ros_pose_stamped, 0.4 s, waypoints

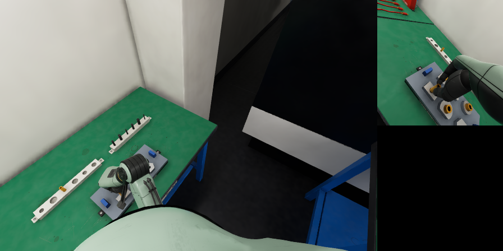R 439 126 98, -2 -1 -100, 63 78 -2, 3, tips 20 40 149, 21 71 151, 8 53 80, -13 50 71. Base. Camera 100 -31 819, 58 -26 -77, -41 -91 0
pose: {position: {x: 0.4388, y: 0.1262, z: 0.0980}, orientation: {x: -0.334, y: -0.943, z: 0.010, w: 0.007}}
gripper: {position: 0.0027}
thumb: {thumb_x: 0.0203, thumb_y: 0.0404, thumb_z: 0.1490}
index: {index_x: 0.0212, index_y: 0.0714, index_z: 0.1507}
middle: {middle_x: 0.0081, middle_y: 0.0529, middle_z: 0.0798}
ring: {ring_x: -0.0134, ring_y: 0.0503, ring_z: 0.0711}
base: {forward: 0.0000, left: 0.0000, turn_left: 0.000}

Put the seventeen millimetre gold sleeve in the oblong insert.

pose: {position: {x: 0.4391, y: 0.1263, z: 0.0947}, orientation: {x: -0.334, y: -0.942, z: 0.010, w: 0.007}}
gripper: {position: 0.0000}
thumb: {thumb_x: 0.0207, thumb_y: 0.0467, thumb_z: 0.1475}
index: {index_x: 0.0222, index_y: 0.0652, index_z: 0.1490}
middle: {middle_x: 0.0080, middle_y: 0.0527, middle_z: 0.0805}
ring: {ring_x: -0.0133, ring_y: 0.0496, ring_z: 0.0717}
base: {forward: 0.0003, left: 0.0000, turn_left: 0.000}
